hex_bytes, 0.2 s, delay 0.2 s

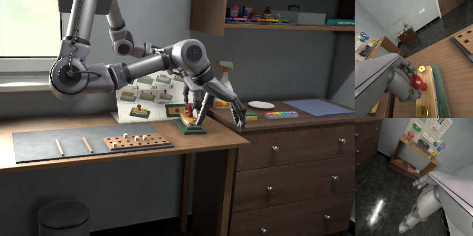R 140 341 1109, 0 100 0, 99 0 15, 96, tips 15 -12 123, 26 105 124, 5 106 125, -16 106 122, -40 102 103. L 92 497 1865, -2 100 1, -64 -2 77, 37, tips 15 -21 124, 23 -73 125, 5 -73 125, -12 -43 56, -28 -40 51. Base. Camera 1413, 2 29 96, 100 -6 0

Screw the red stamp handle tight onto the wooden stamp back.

8008008008008008000008008008008008008008008008008008008008008008007FE7F67FD81A81C2BF9A7800800800800800800800800800800819835800819829800800800
